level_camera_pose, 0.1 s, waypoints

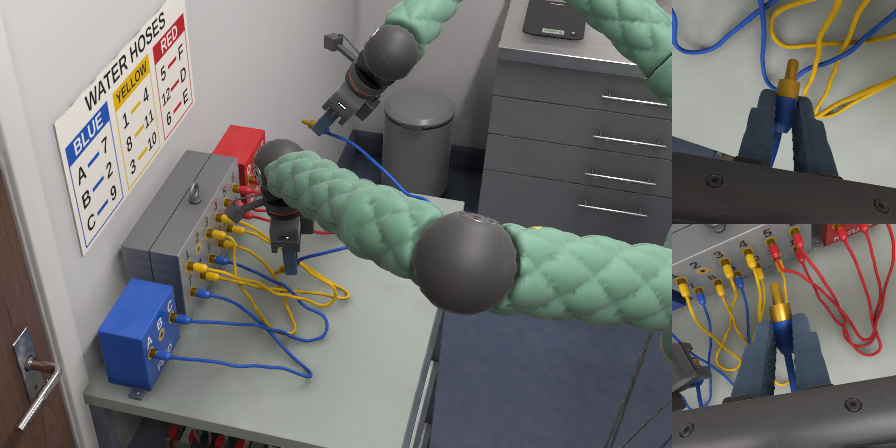R -17 893 1372, -53 81 24, 42 0 91, 14. L -70 1070 1205, 6 100 1, 2 -1 100, 14. Base. Camera 1238, 0 63 78, 100 -1 0
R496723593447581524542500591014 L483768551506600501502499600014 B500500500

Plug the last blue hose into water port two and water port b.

R483742583448582522539500592000 L465772536474597504514499599000 B500500499
